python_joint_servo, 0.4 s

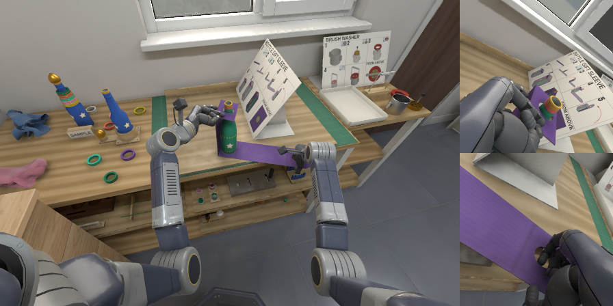R joints -1 33 0 65 -3 -61 5, 637 -193 743, 0 0 -100, 100 -5 0, 19, tips 16 22 107, 17 68 108, 6 43 75, -10 40 66, -22 39 60. L joints -28 28 40 92 30 -55 34, 640 105 963, 46 -83 -31, -87 -49 3, 22, tips 22 -44 80, 17 -48 125, 4 -113 125, -12 -106 122, -29 -88 109. Torso joints 535. Base. Head 7 49. Camera 111 10 1393, 65 8 -76, 13 -99 0
right.servo_j([-0.013, 0.572, -0.009, 1.131, -0.044, -1.056, 0.081])
right.gripper.move(0.019)
right.move_thumb(0.016, 0.022, 0.107)
right.move_index(0.017, 0.068, 0.108)
right.move_middle(0.006, 0.043, 0.075)
right.move_ring(-0.010, 0.040, 0.066)
right.move_little(-0.022, 0.039, 0.060)
left.servo_j([-0.480, 0.487, 0.705, 1.612, 0.522, -0.955, 0.592])
left.gripper.move(0.022)
left.move_thumb(0.022, -0.044, 0.080)
left.move_index(0.017, -0.048, 0.125)
left.move_middle(0.004, -0.113, 0.125)
left.move_ring(-0.012, -0.106, 0.122)
left.move_little(-0.029, -0.088, 0.109)
torso.move(0.535)
base.move(0.000, 0.000, 0.000)
head.move(0.126, 0.856)

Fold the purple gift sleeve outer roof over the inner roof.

right.servo_j([-0.013, 0.573, -0.009, 1.130, -0.044, -1.056, 0.081])
right.gripper.move(0.001)
right.move_thumb(0.017, 0.028, 0.104)
right.move_index(0.018, 0.062, 0.105)
right.move_middle(0.006, 0.043, 0.070)
right.move_ring(-0.010, 0.040, 0.062)
right.move_little(-0.020, 0.039, 0.056)
left.servo_j([-0.480, 0.488, 0.705, 1.610, 0.522, -0.955, 0.592])
left.move_thumb(0.021, -0.044, 0.080)
left.move_index(0.017, -0.049, 0.125)
left.move_little(-0.029, -0.087, 0.109)
